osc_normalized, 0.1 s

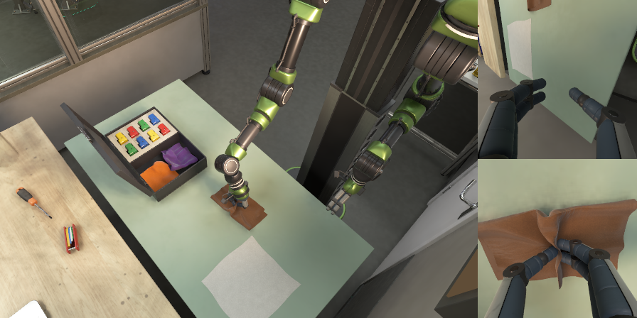R 511 -65 866, 0 -1 -100, 4 -100 1, 0, tips 0 -8 144, 12 8 145, -12 9 145. L 285 233 977, 67 0 -74, -74 0 -67, 35, tips 0 27 146, 12 -26 147, -12 -25 147. Base. Camera 928 346 2084, -39 -39 -83, -74 67 3

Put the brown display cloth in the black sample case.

[0.000, 0.000, 0.000, 0.000, 0.000, 0.000, 0.99, 0.000, 0.000, 0.000, 0.000, 0.000, 0.000, 0.000, 0.000, 0.000, 0.000, 0.000, 0.000, 0.000, 0.000, 0.000, 0.44, 0.000, 0.000, 0.000, 0.000, 0.000, 0.000, 0.000, 0.000, 0.000, 0.000, 0.000, 0.000]
